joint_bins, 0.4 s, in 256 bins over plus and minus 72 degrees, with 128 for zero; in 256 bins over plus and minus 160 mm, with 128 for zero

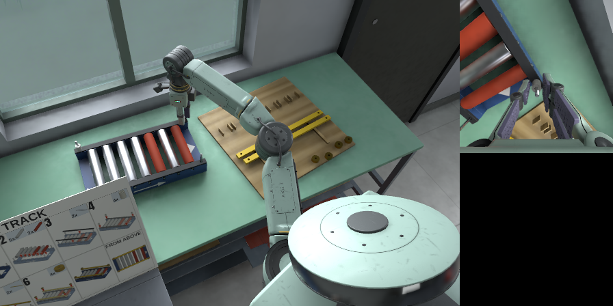R joints 44 109 -89 56 -75 101 -26, 846 -158 73, 0 0 -100, 64 -77 0, 23. Torso joints 605. Base. Camera 132 344 1083, 40 -42 -81, -67 -74 5

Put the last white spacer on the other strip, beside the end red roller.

127 129 128 126 128 129 127 55 128 128 128 128
